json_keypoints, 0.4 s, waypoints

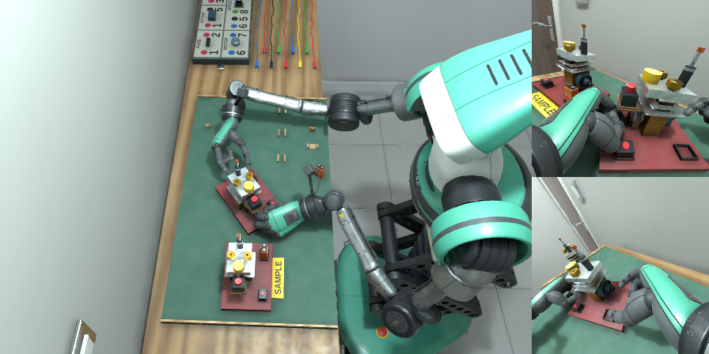R 591 -120 74, -48 69 -54, 82 57 0, 31, tips 15 15 125, 15 78 126, 6 44 74, -10 40 66, -22 39 60. L 534 14 36, 68 -39 -62, -62 -76 -20, 0, tips 21 -44 80, 17 -48 124, 6 -44 75, -10 -40 66, -22 -38 60. Base. Camera 485 662 1157, 2 -57 -82, -100 -3 0
{"right": {"points": [648.5, -202.8, 138.3, 569.9, -134.3, 73.7, 611.7, -105.3, 73.6], "thumb": [14.7, 15.3, 124.7], "index": [15.3, 78.5, 125.7], "middle": [5.9, 44.0, 73.9], "ring": [-9.8, 40.1, 66.0], "little": [-21.6, 38.9, 59.7]}, "left": {"points": [452.0, 60.5, 109.5, 527.9, 6.0, 33.6, 540.3, 21.2, 37.7], "thumb": [21.0, -44.0, 80.2], "index": [17.2, -48.0, 124.0], "middle": [6.2, -43.7, 74.5], "ring": [-9.9, -39.8, 66.1], "little": [-22.2, -38.4, 59.8]}, "base": [0.0, 0.0, 0.000]}

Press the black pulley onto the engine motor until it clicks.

{"right": {"points": [647.0, -200.0, 125.0, 568.5, -131.3, 60.6, 609.9, -102.5, 60.5], "thumb": [14.8, 15.4, 124.7], "index": [15.7, 78.1, 125.7], "middle": [5.8, 43.5, 73.1], "ring": [-9.9, 40.4, 65.8], "little": [-20.9, 39.1, 58.8]}, "left": {"points": [452.4, 60.1, 109.4, 528.3, 5.5, 33.5, 540.6, 20.7, 37.5], "thumb": [21.1, -44.3, 80.4], "index": [19.2, -38.0, 120.0], "middle": [6.7, -43.3, 74.3], "ring": [-10.0, -39.5, 66.3], "little": [-22.1, -38.5, 60.1]}, "base": [0.0, 0.1, 0.000]}
